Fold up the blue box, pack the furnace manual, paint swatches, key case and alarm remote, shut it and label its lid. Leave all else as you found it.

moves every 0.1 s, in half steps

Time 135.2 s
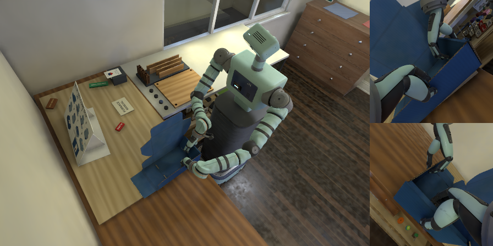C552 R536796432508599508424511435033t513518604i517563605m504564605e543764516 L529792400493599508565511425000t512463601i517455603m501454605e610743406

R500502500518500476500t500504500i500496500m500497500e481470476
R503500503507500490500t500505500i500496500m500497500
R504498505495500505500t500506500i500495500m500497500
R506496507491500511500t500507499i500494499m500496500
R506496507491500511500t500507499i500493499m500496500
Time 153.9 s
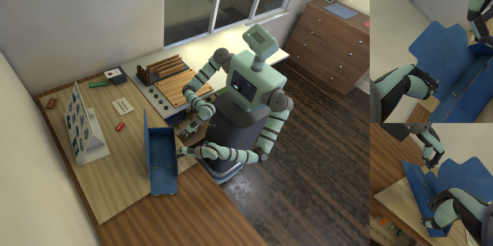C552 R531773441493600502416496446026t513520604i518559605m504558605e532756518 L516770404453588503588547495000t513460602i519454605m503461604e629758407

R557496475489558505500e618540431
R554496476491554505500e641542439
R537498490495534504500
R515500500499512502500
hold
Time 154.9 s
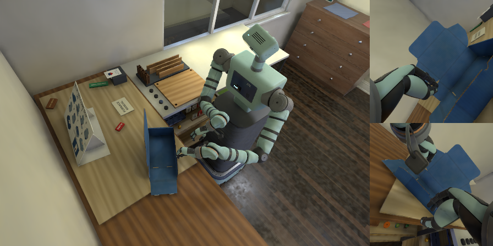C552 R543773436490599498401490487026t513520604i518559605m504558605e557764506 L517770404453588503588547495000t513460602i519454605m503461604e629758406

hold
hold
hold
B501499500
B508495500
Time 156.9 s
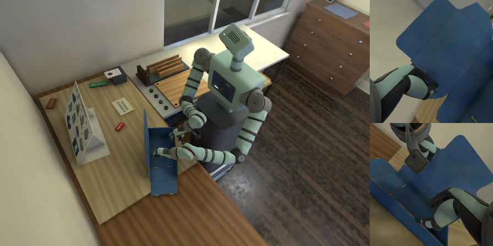C552 R512773433490599498401490487026t513520604i518559605m504558605e526764503 L485770402453588503588547494000t513460602i519454605m503461604e597758403

R502546499e447484511 L550510500500504500500
R495592497t500503500i500498500m500498500e418474519 L593530497500508500500
R490576503t500505500i500496500m500496500e444480514 L601548496500510500500
R495540504500500500500e475490507 L591562499500510500500
R499524504t500504500i500496500m500496500e488494503 L563582501
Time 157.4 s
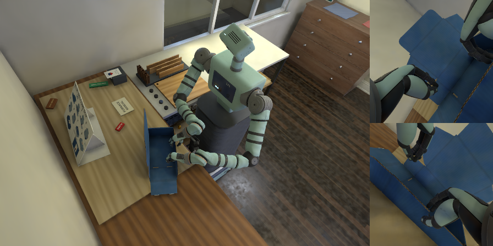C552 R511789432489599498401489487019t513524604i518556605m504555605e515760506 L506780401453588505587547489000t513460602i519454605m503461604e618762402

R499518504t500503499i500498500m500499500e490496503 L534594503
R499510504t501516495i499490497m500495498 L514562504
R499502502t500503500i500497500m500496500 L505522505
Rt500495501i500498501
Ri501500501m500502501
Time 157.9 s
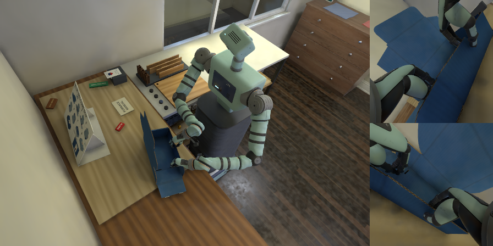C552 R511792432489599498401489487008t513530603i517550605m504551605e514760506 L510794401453588506587547488000t513460602i519453606m503461604e623766405

Ri500497500
Ri500496500m500502500
Ri500496500
Rt500507499i500497499m500498500
Rt502522492i499488494m500493497
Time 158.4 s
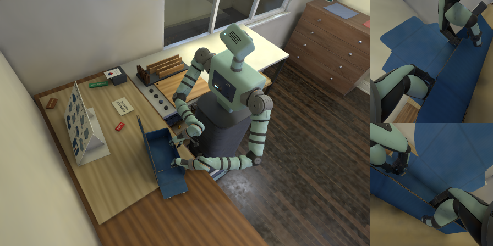C552 R511792432489599498401489487012t513525604i518547605m504553605e514760507 L510794401453588506587547488000t513460602i519453606m503461604e623766405

Rt504534483i498480489m500488495
Rt505532480i499479487m500489494
Rt504524487i499482490m500492497
Rt505524487i498481490
Rt505525486i499480489m501491496
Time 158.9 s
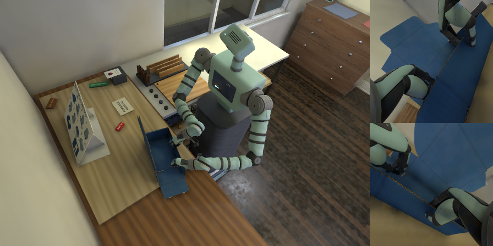C552 R512792432489599498401489487000t512535601i517543603m503548603e514760507 L510794401453588506587547488000t513460602i519453606m503461604e623766405

Rt506528484i499478488m501490495
Rt506529483i498478487m501489495
Rt506530482i498477486
Li499503500
R500496508500494500500t506531480i498476485m500489494 L513498509500498500500
R500496515500482500500 L534498517500494500500t500500501i499503499
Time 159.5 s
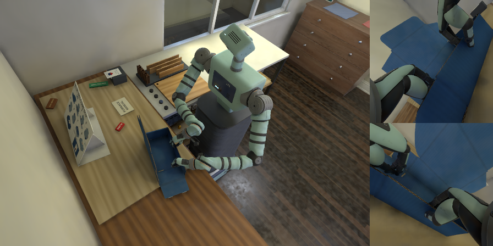C552 R511792433489599498402489483000t512535602i518543604m504547604e513760507 L512794402453588506587547489000t513460602i519454606m503461604e624766406

R500498521500474500500 L544496525500492500500
R500496523499470498500 L542496530500490500500
R500496523501470498500 L533498530500490500500
R500498523502470499500e452478530 L530498531500490500500
R500498523500470500500e452474530 L530498531500490500500t499500500
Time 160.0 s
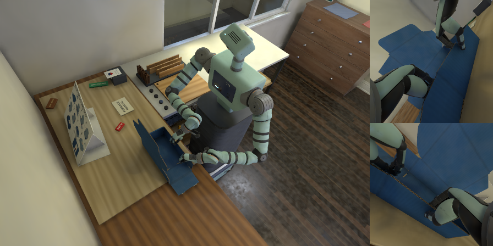C552 R511792438490599496410489459000t512535602i517542604m503546604e502757516 L522794408453588501588547497000t513460603i518453606m503461604e635772415

R500496521499472498500 L531498535500490500500
R498496521502472499500 L531498537500490500500
R498496523502470499500 L529498537500490500500
R500496523499470498500 L527498538500490500500
R500496521499470498500 L526498540500490500500i500503499
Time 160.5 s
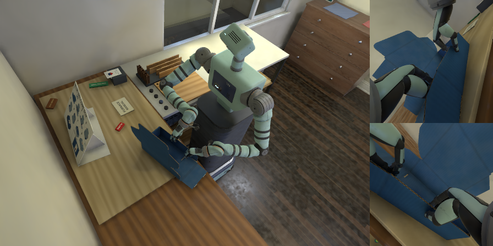C552 R511791444492599493426489433000t512534602i517543604m503546604e491751525 L531794419453588497588547507000t513460603i518453606m503460604e642778429

R498498521500470500500 L527498542500490500500
R498498521500472500500e469470532 L527498544500490500500e517518574
R500498521500472500500 L523498545500490500500t499501499
R500496521500470500500 L521498546498490501500
R502496520502470499500 L522498548498490501500
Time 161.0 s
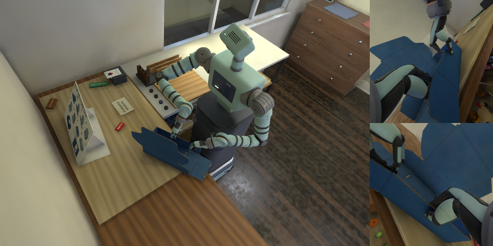C552 R511792450493599490448488415000t513534602i517543604m503545603e484744534 L537794430453588492587547515000t513460602i519454606m503460604e647782449

R502496520501472498500 L521498550500490500500
R500498523499472498500 L518496549500490500500e515494560
R500498521500470500500 L516498549500490500500e518492549
R500500515500476500500 L512488536500492500500e512494526
R500502506 L504468507e498502492
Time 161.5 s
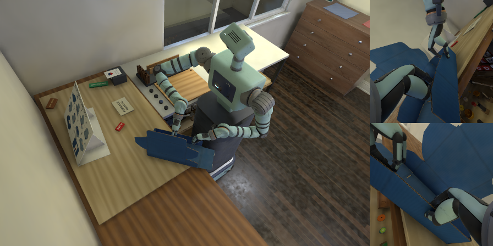C552 R511792454496599489470488405000t513535602i517543604m503545603e479738542 L541792442454588488585547522000t513461602i519454606m503461604e651781465

R501506502502498499500t506531480i498475483m501491495 L498466492
R500510500 L498482494
R501510502
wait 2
Lt499500501
hold
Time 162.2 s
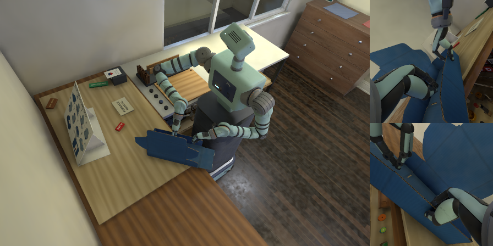C552 R511792454496599489471489405000t513535602i518543604m504545603e479737543 L541789440454588488585547522000t513461602i519454606m503461604e650782463

L499498496
Lt499500500
hold
hold
L515502485500512508500
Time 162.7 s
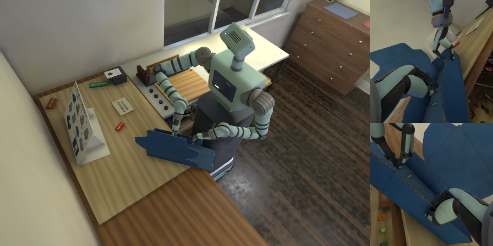C552 R511792454496599489471489405000t513535602i518543604m504545603e479737543 L540789440454588488585547522000t513460603i519454606m503461604e649782462

L529504471501524516500
R502510499 L535504463501528518500
L535504463503528518500
L533506464503528518500
L531506464501528518500
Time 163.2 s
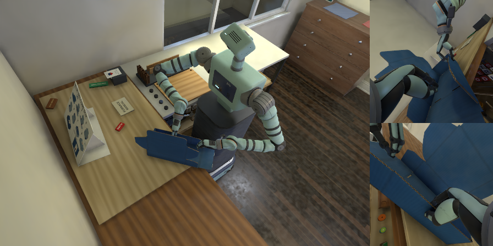C552 R511792454496599489471489405000t513535602i518543604m504545603e479737543 L549791431440580502580560502000t513460603i519454606m503461604e666767430

L531504464501526518500
L529504463501526518500
L527506457501528518500
Rt506530481i498474483m500492496 L526506451503528518500
L519506443502528516500
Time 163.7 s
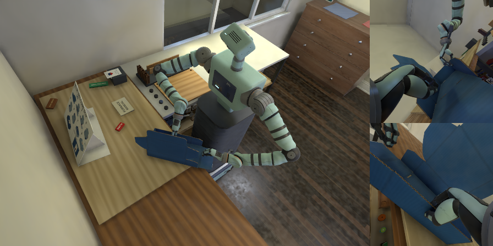C552 R511792454496599489471489405000t513535602i517543604m504545603e479737543 L557792420429568519566573484000t513460603i519454606m503461604e663740400

L508506433502528514500
L491506424503524510500
L469506419502518506500
L448506434501512502500
L436504458500506500500
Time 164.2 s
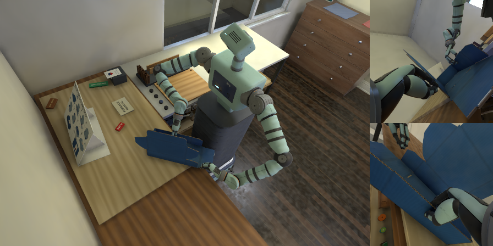C552 R511792454496599490471489405000t513535602i517543604m503545603e479737543 L552795400429562535555579473000t513460603i519454606m503461604e646738391

L450500506500498500500
L471498552499492498500
L488496574497480497500
L492492581496470495500
L477490579498468494500i500502500
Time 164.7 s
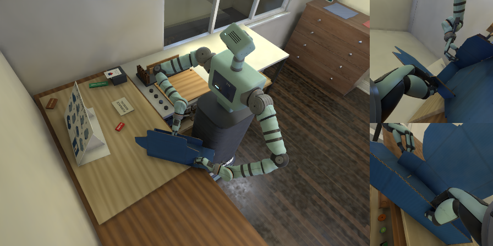C552 R511792454496599490471489405000t513535602i517543604m503545603e479737543 L543795411427564525560577479000t513460603i519454606m503461604e649745395

L458492572498468492500
L446494553499470490500
L445492532499470488500
L446494515498470486500t499501500
L449494502498470484500
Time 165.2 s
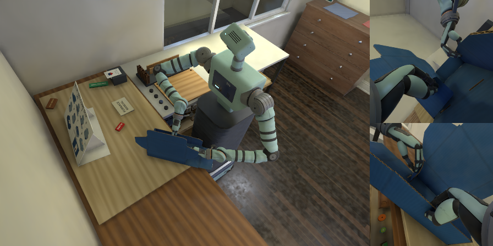C552 R511792454496599489471489405000t513535602i517543604m503545603e479737543 L529794422430572504571570497000t513461603i519454606m503461604e649769417

L446496486499470484500
L449498475502472485500
L467498480501482489500
L493496496499494496500
L518496512499506504500i499502499
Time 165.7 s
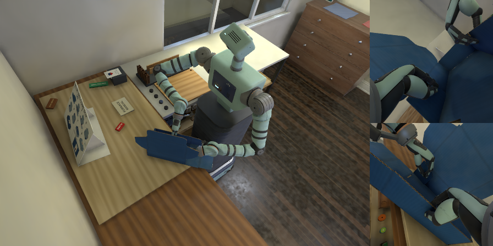C552 R511792454496599489471489405000t513535602i517543604m503545603e479737543 L520794418439579492578562511000t513461603i519454606m503461604e637780431

L535498521499514511500
Rt506530482i498473482 L538498518499518513500
L537498512499520513500
L537500506499522511500
L540500501501522510500
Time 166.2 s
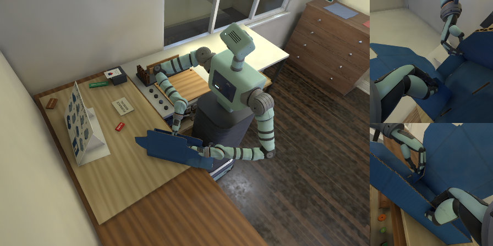C552 R511792454496599489471489405000t513535602i517543604m503545603e479737543 L529794423431572502572570497000t513461602i519454606m503461604e649771419

L545500498503520512500
L550498500503516510500
L559498508502510506500
L561498518
L561500524499498496500
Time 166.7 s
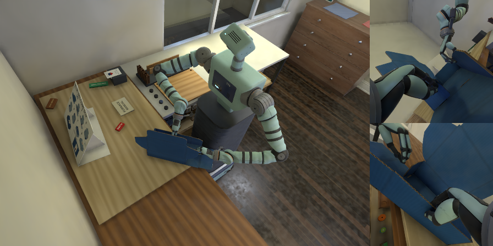C552 R511792454496599489471489405000t513535602i517543604m503545603e479737543 L544794424427567511566574490000t513461602i519454606m503461604e659758410

L558500529498494492500
L554498535499488490500t499500500
L551498540501486487500
L543500548499486488500
L534500555499488490500
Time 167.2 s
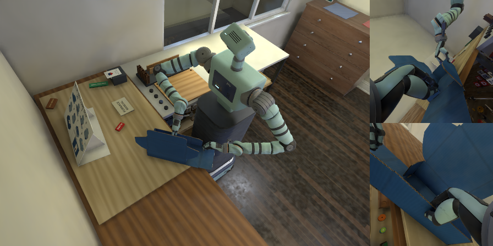C552 R511792454496599489471489405000t513535602i517543604m503545603e479737543 L558794433432574504573568496000t513461602i519454606m503461604e675759430

L523500558498490494500
L511500561499492498500
L497500563502494499500
L486500560502496499500
L468498540
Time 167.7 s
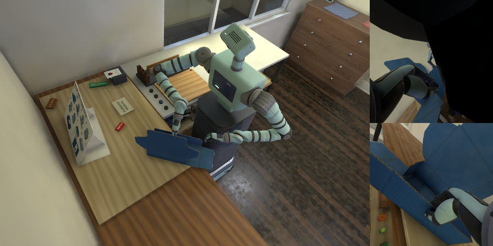C552 R511792454496599489471489405000t513535602i517543604m503545603e479737543 L560795451435576498576565503000t513461602i519454606m503461604e678765454

L454496515
L463496479500504500500
L479494448500506500500
Rt505530483i498473481m501492497 L481494439501510502500
L471494442499512502500
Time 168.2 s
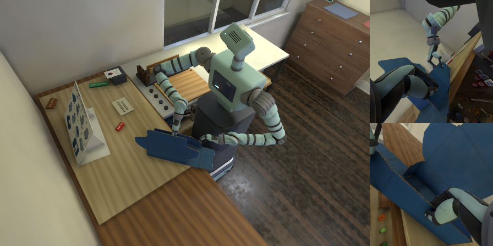C552 R511792454496599489471489405000t513535602i517543604m503545603e479737543 L552794444435576501576565499000t513461602i519454606m503461604e670769443

L459494451499512502500
L448494463501512502500
L442496477500512500500
L438496495499512496500
L439496511500512492500
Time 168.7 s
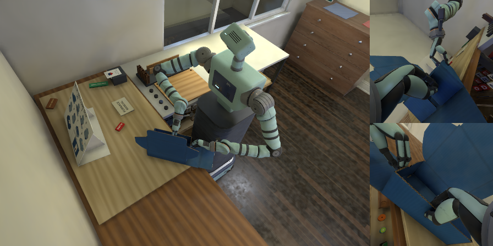C552 R511792454496599489471489405000t513535603i517543604m504545604e479737543 L537794436435576508575565490000t513461602i518454606m503461604e655769421

L443496527499510488500e432524488
L451496541496508487500e441530511
L462496548497508488500e450528521
Rt505532479i498477486m500490494 L480496533
L500498506
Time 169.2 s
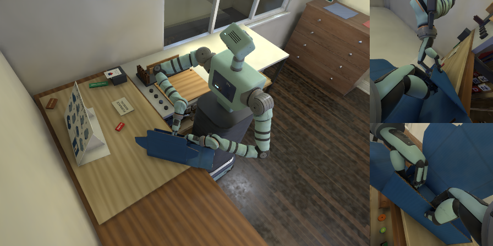C552 R511792454496599489471489405000t513535603i517543604m503545604e479737543 L526794445443582511580558483000t513461602i518454606m503461604e640775422

L527498471502496508500
L555496445504490513500
L577496449502488516500
L588496467502490514500
L593494476500494508500
